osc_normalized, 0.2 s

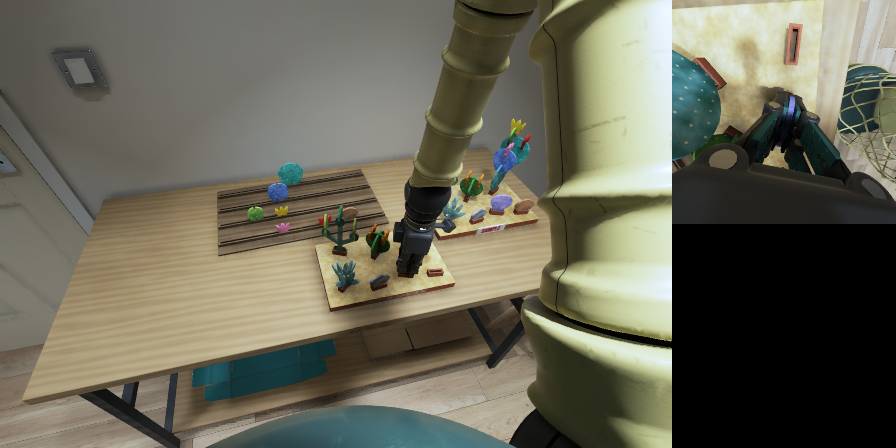R 529 -355 65, 0 1 -100, -90 44 0, 4. Base. Camera 126 -27 701, 66 -23 -71, -33 -94 0

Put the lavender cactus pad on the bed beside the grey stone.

[-0.001, 0.001, -0.006, 0.000, 0.000, 0.000, 1.00, 0.000, 0.000, 0.000]
